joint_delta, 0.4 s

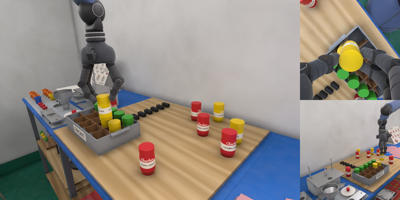R joints 124 25 -110 130 -67 21 49, 543 -39 211, -1 -1 -100, -82 57 0, 36, tips 0 -30 176, 15 29 178, -15 29 178. Torso joints 623. Base. Camera 373 -635 388, 49 81 -32, 85 -53 -5

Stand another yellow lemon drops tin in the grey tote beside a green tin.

R488404530434512515544485t500514496i500490497m500490497 B500500500
